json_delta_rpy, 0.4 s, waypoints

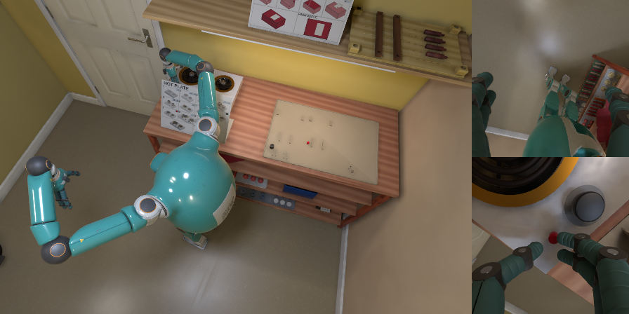R 491 -548 969, -2 -5 -100, -84 54 -1, 16, tips 0 -17 145, 12 16 146, -12 15 147. L 361 320 1190, 0 0 -100, 47 -88 0, 126, tips 0 75 145, 12 -74 147, -12 -74 147. Base. Camera -421 355 2313, 20 -42 -89, -87 -49 3

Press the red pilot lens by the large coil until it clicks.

{"right": {"position": {"x": -0.1, "y": -0.1, "z": -0.2}, "rotation": {"roll": 2.0, "pitch": -1.1, "yaw": -0.5}, "grip": 0.15, "thumb": {"thumb_x": 0.0, "thumb_y": -1.4, "thumb_z": 0.0}, "index": {"index_x": 0.0, "index_y": 1.8, "index_z": 0.1}, "middle": {"middle_x": 0.0, "middle_y": 2.1, "middle_z": 0.1}}, "left": {"position": {"x": 0.1, "y": 0.3, "z": -0.2}}}
